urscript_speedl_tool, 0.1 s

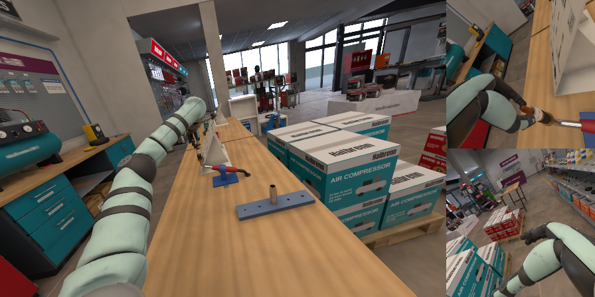R 348 99 -98, 13 37 92, 97 14 -19, 81, tips 13 -10 103, 18 89 104, 3 90 105. L -170 224 643, 2 100 0, 69 -1 -72, 8, tips 13 -25 104, 13 -54 105, 5 -37 57. Base. Head 47 12. Camera 439, -7 37 93, 98 19 0

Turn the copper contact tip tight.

speedl(in_tool([0.000, 0.000, 0.000, 0.00, 0.00, 0.00]), a=5) # right
rq_move(0) # right
set_thumb([0.000, 0.000, 0.000]) # right
set_index([0.000, 0.000, 0.000]) # right
set_middle([0.000, 0.000, 0.000]) # right
speedl(in_tool([0.008, 0.004, 0.003, 0.05, -0.01, -1.50]), a=5) # left
rq_move(229) # left
set_thumb([0.000, 0.000, 0.000]) # left
set_index([0.000, 0.000, 0.000]) # left
set_middle([0.000, 0.000, 0.000]) # left
set_base([0.000, 0.000, 0.00])
set_head([0.00, 0.00])
